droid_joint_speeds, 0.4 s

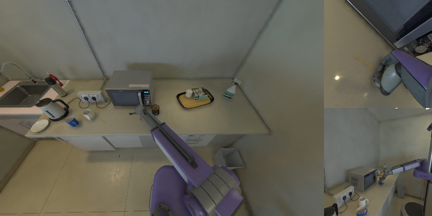R joints -39 73 166 -17 -52 39, 597 411 -7, -19 -3 -98, 97 13 -20, 0, tips 17 39 103, 20 52 101, 6 36 86, -8 31 77, -18 32 69. Torso joints 697. Base. Camera 30 177 879, 62 5 -78, 8 -100 0

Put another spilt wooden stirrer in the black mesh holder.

[0.00, 0.04, -0.007, 0.01, -0.04, -0.02, 1.00, 0.000, 0.003, 0.000, 0.000, 0.000, 0.000, 0.000, -0.004, -0.011, 0.000, -0.002, -0.010, 0.001, -0.003, -0.012, 0.000, 0.000, 0.000, 0.000]
